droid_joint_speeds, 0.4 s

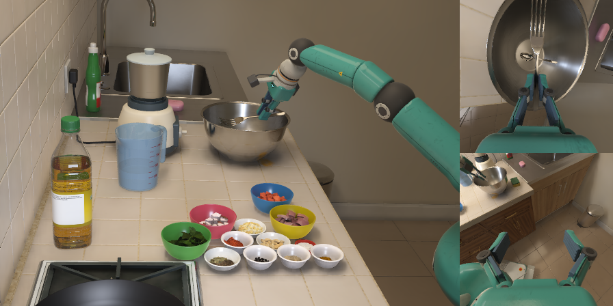R joints 45 -40 124 43 59 103, 317 -331 308, 83 19 -52, 21 -98 -3, 96. L joints -10 55 34 -18 64 -110, 747 143 151, 50 -11 -86, 74 -46 49, 8. Torso joints 508. Camera -176 1521 696, 55 -74 -38, -78 -62 8

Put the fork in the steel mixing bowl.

[0.01, 0.00, 0.00, 0.00, 0.00, 0.00, 0.00, 0.05, 0.09, 0.24, -0.04, -0.33, 0.07, 1.00, 0.000]
